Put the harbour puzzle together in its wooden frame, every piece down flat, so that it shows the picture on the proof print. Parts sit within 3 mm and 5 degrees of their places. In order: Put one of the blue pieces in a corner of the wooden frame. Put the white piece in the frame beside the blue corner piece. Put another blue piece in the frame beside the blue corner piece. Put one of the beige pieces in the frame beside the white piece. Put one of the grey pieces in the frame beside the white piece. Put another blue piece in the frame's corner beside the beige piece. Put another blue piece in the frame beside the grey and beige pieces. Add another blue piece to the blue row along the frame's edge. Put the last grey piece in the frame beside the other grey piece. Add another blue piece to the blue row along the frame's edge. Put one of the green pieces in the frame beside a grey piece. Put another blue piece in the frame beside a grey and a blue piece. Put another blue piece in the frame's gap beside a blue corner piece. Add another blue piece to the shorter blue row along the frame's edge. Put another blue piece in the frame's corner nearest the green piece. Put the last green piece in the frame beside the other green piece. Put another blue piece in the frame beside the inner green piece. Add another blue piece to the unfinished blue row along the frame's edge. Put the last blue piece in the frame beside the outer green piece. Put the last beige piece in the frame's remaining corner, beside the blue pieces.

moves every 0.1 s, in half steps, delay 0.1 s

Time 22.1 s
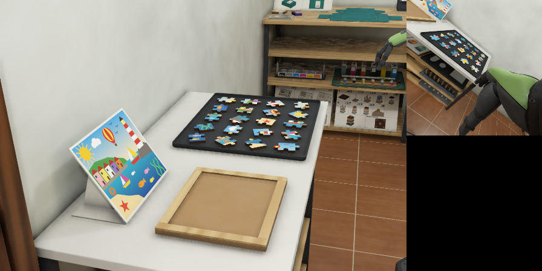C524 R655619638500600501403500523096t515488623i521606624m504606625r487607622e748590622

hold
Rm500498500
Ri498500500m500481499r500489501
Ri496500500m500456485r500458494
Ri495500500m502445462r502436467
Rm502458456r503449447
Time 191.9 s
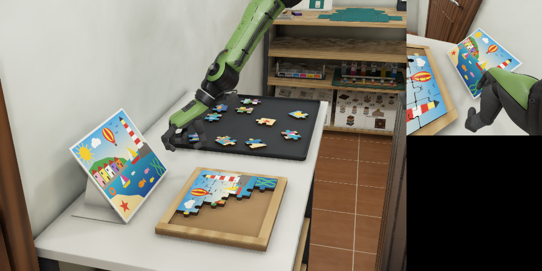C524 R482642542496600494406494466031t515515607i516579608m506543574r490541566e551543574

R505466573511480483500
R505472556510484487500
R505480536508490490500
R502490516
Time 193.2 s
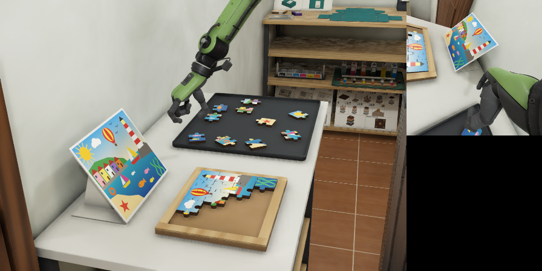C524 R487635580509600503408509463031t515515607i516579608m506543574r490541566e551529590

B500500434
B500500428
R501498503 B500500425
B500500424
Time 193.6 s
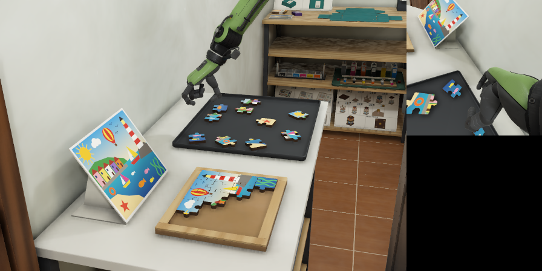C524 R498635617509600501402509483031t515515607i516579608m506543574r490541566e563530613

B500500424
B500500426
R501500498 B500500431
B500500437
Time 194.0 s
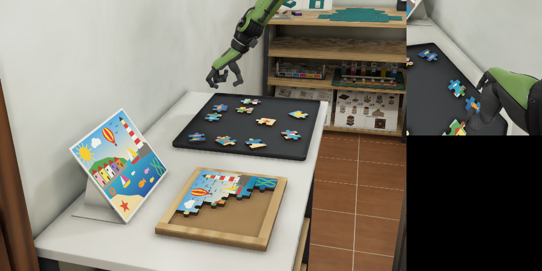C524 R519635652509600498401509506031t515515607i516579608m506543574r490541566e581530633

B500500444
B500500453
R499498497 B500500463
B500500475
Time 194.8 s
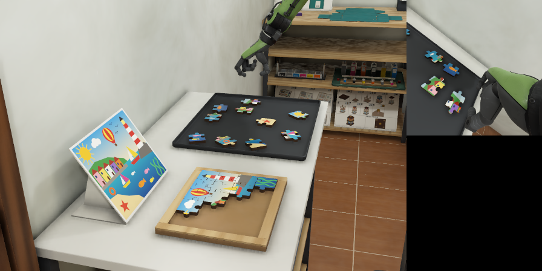C524 R539635675508600497403509523031t515515607i516579608m506543574r490541566e598530646

R500498500
hold
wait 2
R500504500
R500516500e500518500
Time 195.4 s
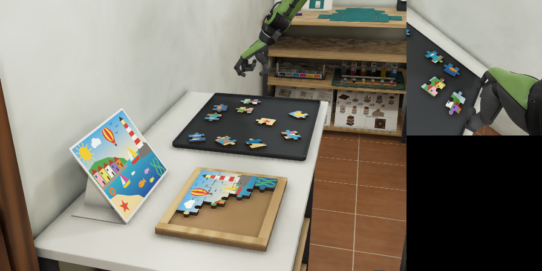C524 R539635675509600497403509523031t515515607i516579608m506543574r490541566e598530646

R500534500e502534501
R500548500e503548499
R498552499e504552500
R498550499e504550500
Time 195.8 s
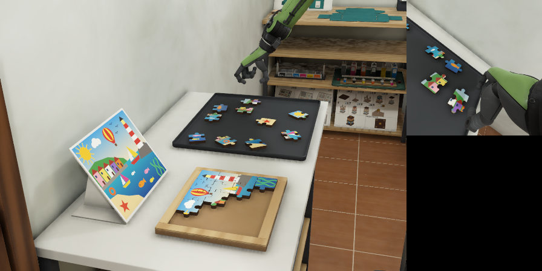C524 R539645674508600497403508523031t515515607i516579608m506543574r490541566e598539646

R500540500e498540499
R499526502e496526500
hold
hold
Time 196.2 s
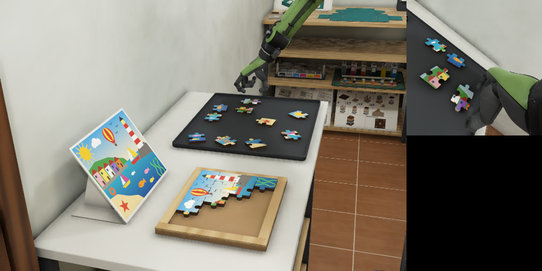C524 R539651675508600497403509523031t515515607i516579608m506543574r490541566e598545646

hold
hold
R501500498
R499506497501500503500t500498502i500502502
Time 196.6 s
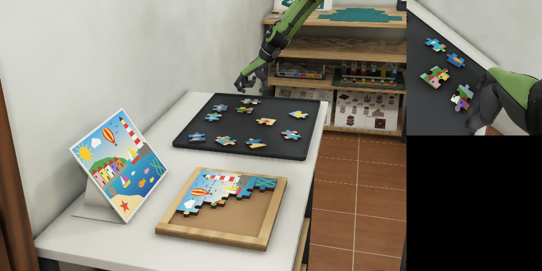C524 R539650675508600497403509523031t515515607i516579608m506543574r490541566e598545646

R497518492501498507500
R496528490503496510500
R498528495504498510500
R501524498503500508500
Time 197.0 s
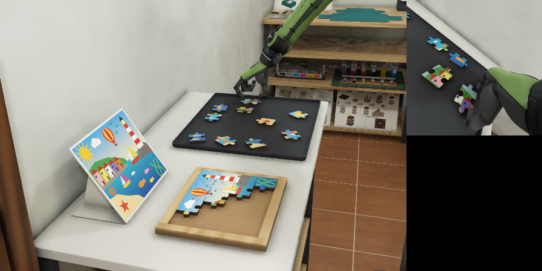C524 R538655673503600499402503521034t515513609i516581610m506543574r490541566e601552644

R501516498
R501508498501500503500
hold
R500500500
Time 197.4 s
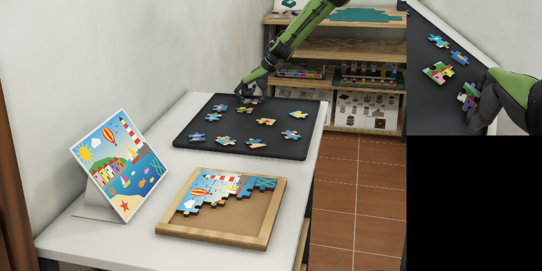C524 R538658673500600500402500521034t515513609i516581610m506543574r490541566e602556643

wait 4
R502500501
hold
hold
Rt500503498i500497498
Rt501505498i501494498
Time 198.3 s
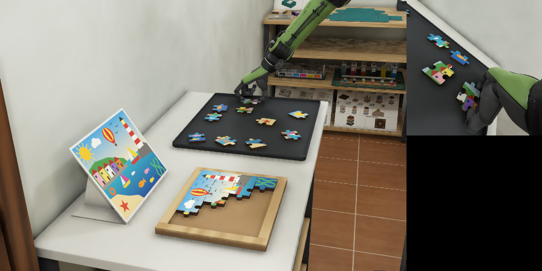C524 R538658673500600500402500521034t515513609i516581610m506543574r490541566e602556643

R500498500t501505498
Rt501504499
Rt500500499i500498499
Rt500503499i500495498m500500499r500500499
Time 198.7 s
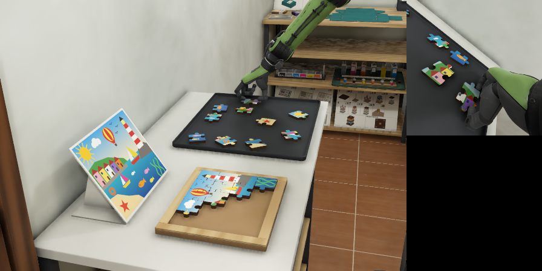C524 R538658673500600500402500521027t516517607i517576608m506543574r490541566e602556643

Rm500500497r500500497
Rt500505499i501494499
Rt500506499m500500497r500500497
Ri501493498m500500497r500500497
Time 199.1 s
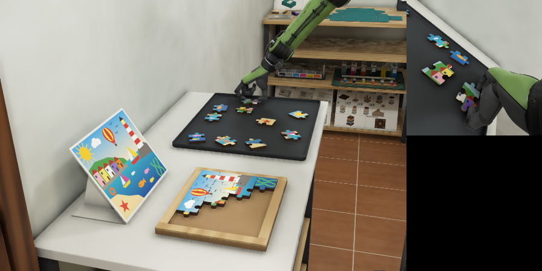C524 R538658673500600500402500521027t516517607i516576608m506543571r490541563e602556643

Rt500507498i501492498m500500497
Rt500508498i501491498m500500497r500500497
R500496500501500498500
R502490501499500497500t500509498i502490497m500500497r500501497
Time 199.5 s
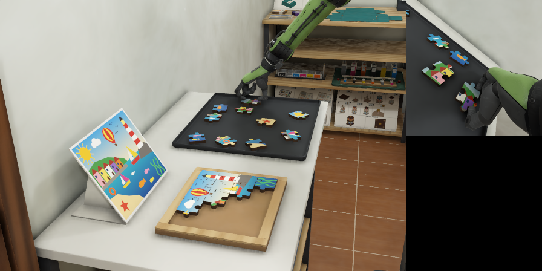C524 R538658673501600500402501521027t516517607i516576608m507543567r490541560e602556643

R502480501498500495500
R498472499497500492500
R476470490500500496500i501490497m500501498r500501498
R451472478501500503500
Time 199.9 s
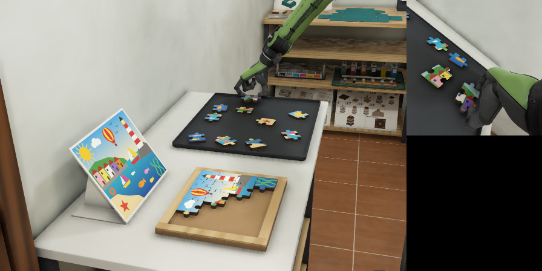C524 R536652673505600499402505521027t516517607i517576608m507544565r490542557e599548645

R430474461503502508500
R417474444504504512500
R416480425504506517500
R426488407505512519500
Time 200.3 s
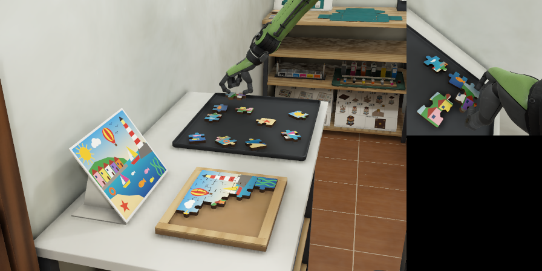C524 R521647664497600501403497523028t516517607i517576608m507544564r490542556e593545644

R438494393507518520500
R449496386507524520500
R458498386504530517500
R465498384501534513500
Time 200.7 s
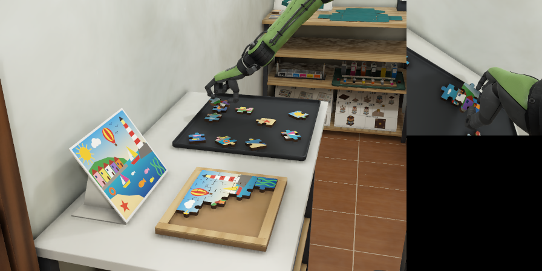C524 R507646637482598508411480541028t516517607i517576608m507544564r490542556e593557639

R468498383498540506500
R468498383494546498500
R474500390489544489500
R481502399487540484500
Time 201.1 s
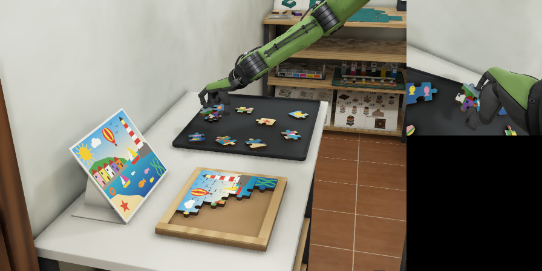C524 R501646615484598509426482565028t516517607i517576608m507544564r490542556e592574627

R486500417490532483500
R491498436492522484500
R498498462496512490500
hold
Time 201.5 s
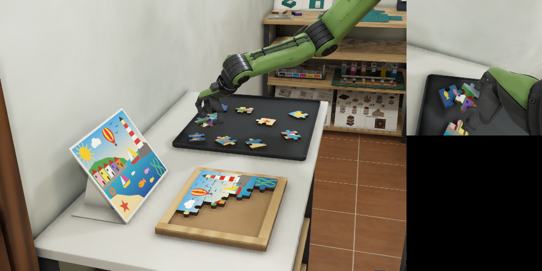C524 R499646597498600504440496580028t516517608i517576608m507544564r490542556e583586605

hold
hold
R500500500500500500500
hold
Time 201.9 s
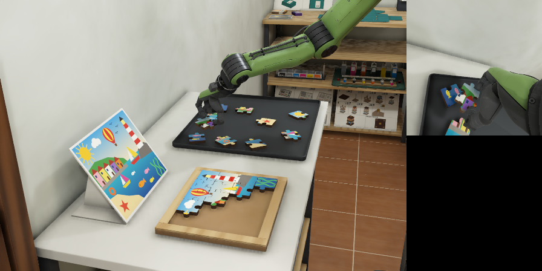C524 R499646597499600504440496580028t516517608i517576608m507544564r490542556e583586605

hold
R498500499
hold
R500500500
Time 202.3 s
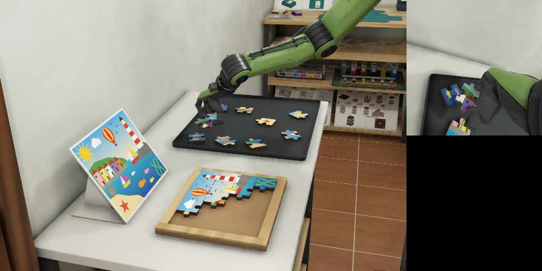C524 R499646597499600504440496580028t516517608i517576608m507544564r490542556e582586605

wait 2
B500500502
B500500509
B500500522
R499500497 B500500536
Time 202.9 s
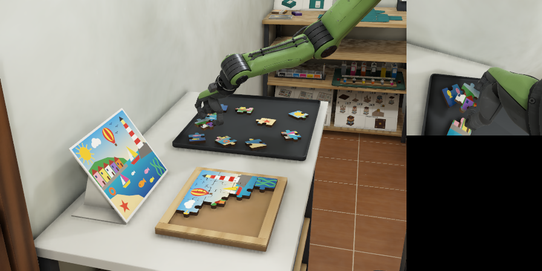C524 R498646595499600503439496579028t516517608i517576608m507544564r490542556e581586602

B500500547
R500498496 B500500557
B500500565
B500500570
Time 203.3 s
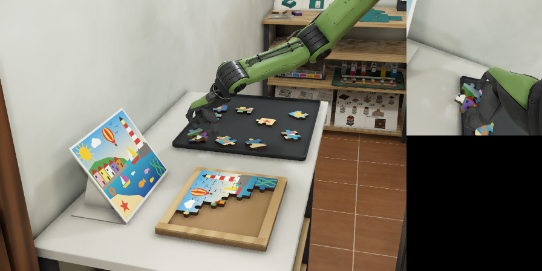C524 R493646573498600503429497571028t516517608i517576608m507544564r490542556e574586592

R501500498500500500500 B500500573
B500500574
B500500574
B500500570
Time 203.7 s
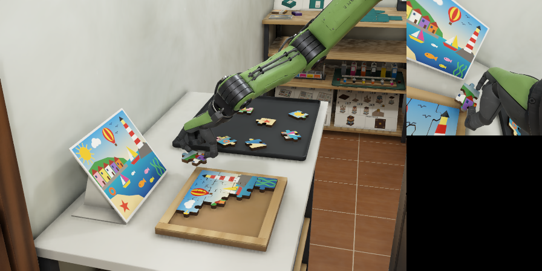C524 R491646530498600503414497551028t516517608i517576608m507544564r490542556e565586566

B500500564
B500500556
B500500546
R499500502 B500500534
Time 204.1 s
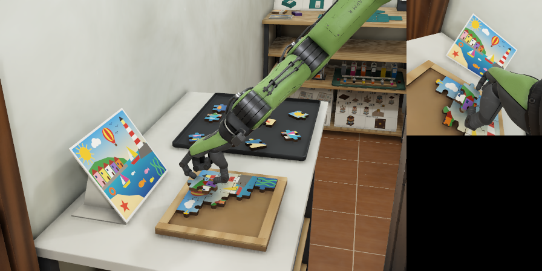C524 R496646501497600502407497536028t516517608i517576608m507544564r490542556e562586552

B500500522
R499500502 B500500510
R500500504
hold
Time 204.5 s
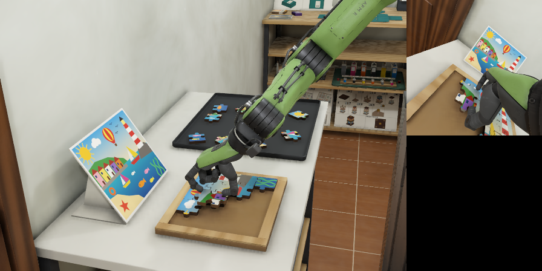C524 R500646489497600502404497529028t516517608i517576608m507544564r490542556e562586545

R500500500
hold
hold
hold
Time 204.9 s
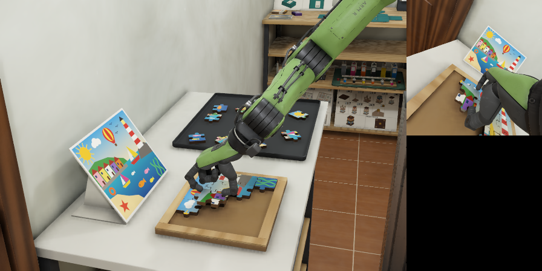C524 R500646489497600502404496529028t516517608i517576608m507544564r490542556e562586545

R501514503496498500500
R502528505490496503500
R502526505493498501500
R499518502
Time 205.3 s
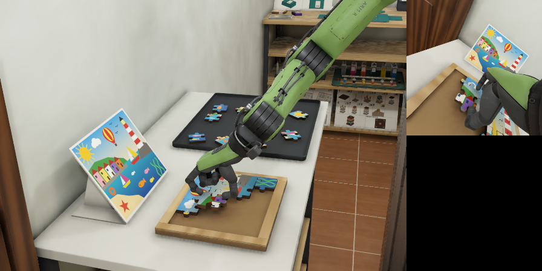C524 R500650490496600498404497527028t516517608i517576608m507544564r490542556e563587547

R498512499498500499500
R501508498
R500504500
R500504500500500500500
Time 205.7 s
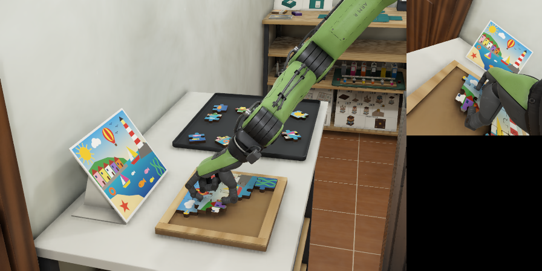C524 R500653490497600497404498527028t516517608i517576608m507544564r490542556e564587546

R500504500
R502504501
R500504500500500500500
R500504500
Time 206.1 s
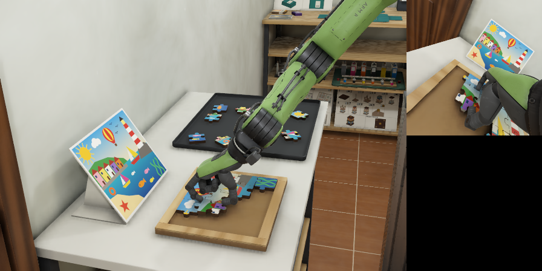C524 R500654490497600497404498527028t516517608i517576608m507544564r490542556e564587546

R500504500
hold
R501502498500500500500
hold
